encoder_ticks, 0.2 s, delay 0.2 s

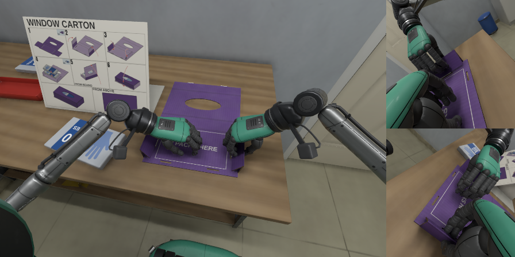R joints 43 38 -47 108 78 -77 -45, 411 -49 31, 1 1 -100, -8 100 1, 10, tips 16 34 122, 21 59 123, 5 60 123, -12 58 120, -28 62 109. L joints 11 41 -17 118 81 -68 -51, 389 101 23, 6 -27 -96, -17 95 -27, 24, tips 15 -27 124, 20 -67 125, 4 -67 126, -12 -67 122, -28 -69 109. Torso joints 250. Base. Head 12 45. Camera 128 16 476, 60 15 -78, 21 -98 -2
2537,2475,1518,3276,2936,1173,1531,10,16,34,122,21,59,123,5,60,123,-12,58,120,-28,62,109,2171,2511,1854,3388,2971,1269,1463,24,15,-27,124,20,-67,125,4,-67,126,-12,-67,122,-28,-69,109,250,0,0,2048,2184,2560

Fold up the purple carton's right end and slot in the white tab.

2560,2455,1494,3272,2904,1150,1563,0,17,49,117,21,48,121,4,53,123,-12,57,120,-28,56,109,2160,2506,1851,3376,2973,1276,1447,38,19,-13,126,20,-66,125,4,-67,126,-12,-68,122,-28,-69,109,249,0,0,2048,2184,2560
